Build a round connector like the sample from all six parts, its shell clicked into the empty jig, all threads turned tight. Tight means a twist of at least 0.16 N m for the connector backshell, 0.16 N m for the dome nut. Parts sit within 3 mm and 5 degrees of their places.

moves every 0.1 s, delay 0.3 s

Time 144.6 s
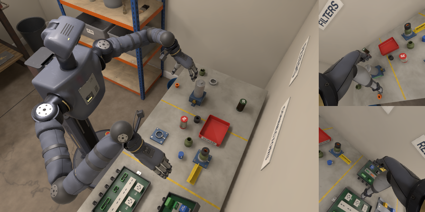C554 R497700328500600500592500460096t515488623i521606624m504606625r487607622l472604602e419697306 L537711453500600500408500540096t515512623i521394624m504394625r487393622l472396602e492704534

hold
R500499504 L499499504
hold
hold
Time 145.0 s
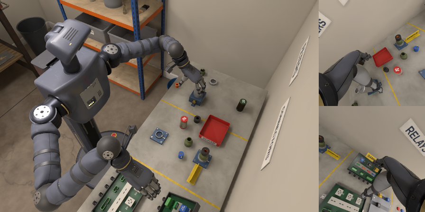C554 R489699314500600500587500450096t515488623i521606624m504606625r487607622l472604602e408697300 L542711433500600500413500550096t515512623i521394624m504394625r487393622l472396602e511704516

hold
hold
hold
R500499501
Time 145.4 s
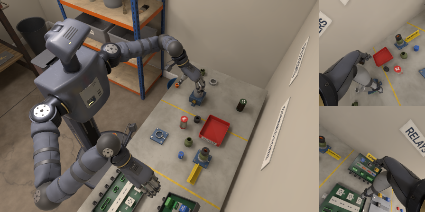C554 R489699316500600500587500450096t515488623i521606624m504606625r487607622l472604602e408697300 L542711435500600500413500550096t515512623i521394624m504394625r487393622l472396602e511703516

hold
hold
hold
Li501500500r500505501
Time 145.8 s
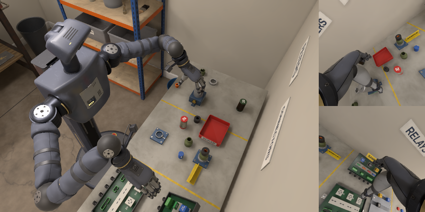C554 R489699315500600500587500450096t515488623i521606624m504606625r487607622l472604602e408697300 L542711435500600500413500550096t515512623i521394624m504394625r487393622l472396602e511703516

Lm501500500r500528499l501515506
Li502500500m502500500r501560478l505546502
Lr502559452l507564478
Lr503536447l506548454
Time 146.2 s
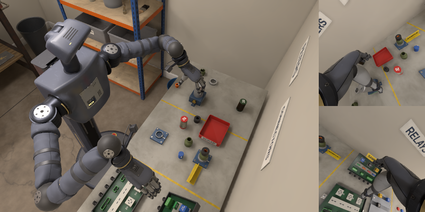C554 R489699315500600500587500450096t515488623i521606624m504606625r487607622l472604602e408697300 L542711435500600500413500550096t515512623i522394624m504394625r488396622l472396602e511703516

Lr502509466l503521458
Ll500500478
Lr500499497l501500495
R498500500 L501501502t500494501i501510501m500507500r500500498l501499496
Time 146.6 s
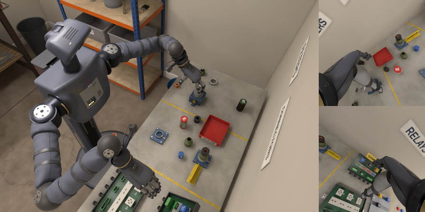C554 R489699315500600500587500450096t515488623i521606624m504606625r487607622l472604602e408697300 L542711435500600500413500550096t515512623i523394624m506394625r490460573l478463574e511703516

R493502498500501500500 L503503507500499500500t500488501i501515501m500512500r500500499l501500497
R486504496500503500500e483495495 L505506515500497500500t500488501i500514501m500512500
R476507493500506500500e470494492 L509510527500495500500t500487500i500511500m500512500
R466509491500510500500e464500492 L514515538500493500500t500488500i500512500m500512500
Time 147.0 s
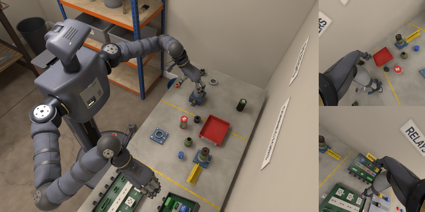C554 R489699315500600500587500450096t515488623i521606624m504606625r487607622l472604602e408697300 L542711435500600500413500550095t515509624i524400625m506397625r490460566l479461561e511704516

R456512489500514500500 L517519548500490500500t500487500i500510500m500512500
R451514487500517500500 L520521553500488500500t500494500i500504500m500506500
R450514485500520500500 L521521555500486500500t500496500i500503500m500505500
R450515485500521501500 L521522554500484500500t500501500i500501500m501500500
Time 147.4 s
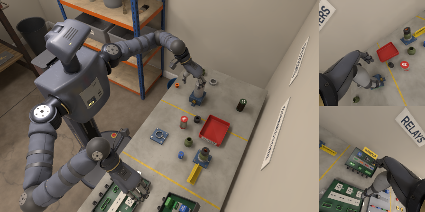C554 R477703312500600500581500441096t515488623i521606624m504606625r487607622l472604602e397696297 L547716448500600500409500542063t515493624i524417626m506413625r490460566l479461560e504703526

R450516485500521501500 L521522554500483500500t500491499i500506499m500505499r500500499l500500499
R452516485500520500500 L521522554501483499500t500499500i500501500m500502500r500499500l500499500
R456516487500517500500 L521521554501483499500t500490499i500505499m500506499r500500499l500500499
R462517489500513501500 L520522553500483500500t500502500i500498500m500500501r500500501l500500501
